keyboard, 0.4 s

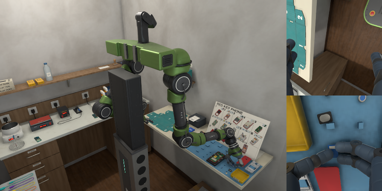R 561 1022 1022, 3 100 -4, -57 5 82, 3, tips 0 -10 130, 12 10 131, -12 11 131. L -32 921 1382, 33 89 30, -66 45 -60, 126, tips 0 75 145, 12 -74 147, -12 -74 147. Base. Camera 1931, -2 41 91, 100 6 0

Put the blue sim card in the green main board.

R> r9 x3
